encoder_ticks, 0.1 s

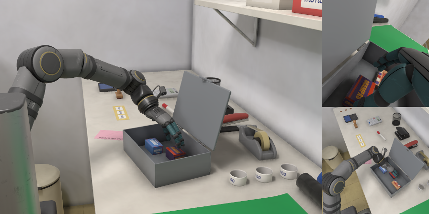R joints 30 34 -26 85 142 -74 -45, 243 -447 64, -10 -36 -93, -97 -19 18, 70, tips 13 -2 104, 17 80 106, 4 80 105. Torso joints 448. Camera -710 -187 516, 92 -21 -33, -22 -97 0
2389,2436,1751,3014,3665,1207,1539,70,13,-2,104,17,80,106,4,80,105,448

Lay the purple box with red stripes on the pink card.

2393,2455,1755,3023,3664,1232,1554,70,13,-2,104,17,80,106,4,80,106,448
